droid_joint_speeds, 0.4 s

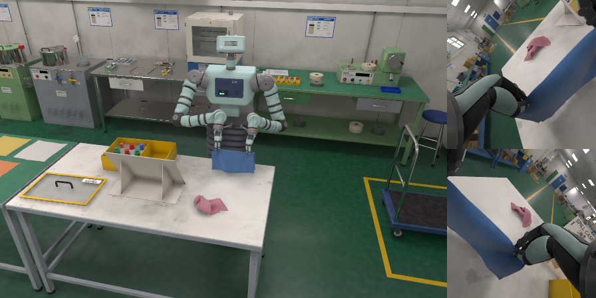R joints 40 23 -63 118 55 -128 125, 370 -25 166, 0 0 -100, 100 -5 0, 0, tips 14 36 103, 19 46 105, 3 48 105. L joints 9 25 -27 128 42 -110 71, 381 163 163, 0 1 -100, -100 6 0, 0, tips 13 -36 102, 17 -46 104, 3 -47 104. Torso joints 372. Base. Camera 2192 256 1232, -86 -12 -50, -14 99 1

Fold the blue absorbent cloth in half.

[-0.21, 0.50, 0.00, 0.54, -0.02, 0.05, 0.00, 1.00, 0.000, 0.000, 0.000, 0.000, 0.000, 0.000, 0.000, 0.000, 0.000, -0.06, -0.41, -0.37, 0.10, -0.32, -0.41, 0.30, 1.00, 0.000, 0.000, 0.000, 0.000, 0.000, 0.000, 0.000, 0.000, 0.000, -0.003, 0.000, 0.000, 0.000]
